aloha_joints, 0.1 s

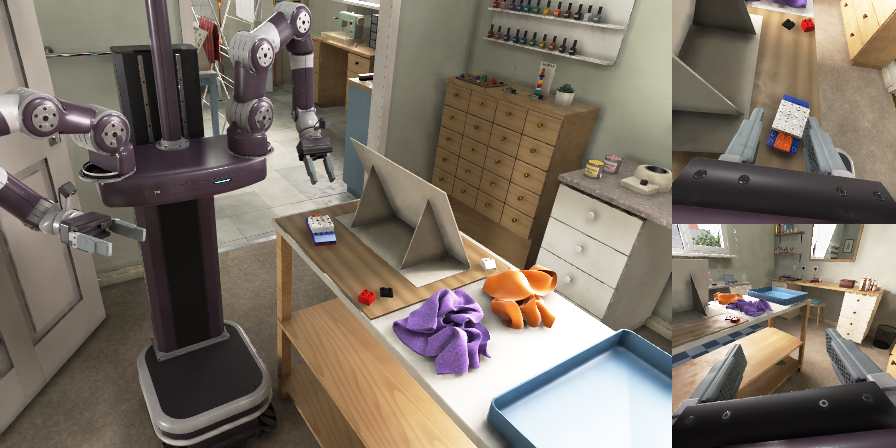R joints 63 64 6 144 -99 -79 134, 311 -206 991, 76 65 -7, 65 -74 21, 94. L joints 110 5 48 123 61 49 6, 148 376 967, 73 -7 -68, -9 -100 1, 48. Torso joints 735. Base. Camera 1285 -288 1549, -74 47 -49, 51 86 5
[1.922, 0.086, 0.830, 2.146, 1.058, 0.859, 0.111, 0.51, 1.099, 1.113, 0.103, 2.520, -1.726, -1.383, 2.345, 1.00, 0.735, 0.000, 0.000, 0.000]

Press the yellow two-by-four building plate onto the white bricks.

[1.892, -0.083, 0.680, 2.288, 1.061, 0.913, 0.329, 0.51, 1.099, 1.112, 0.103, 2.520, -1.727, -1.382, 2.347, 1.00, 0.735, 0.000, 0.000, 0.000]
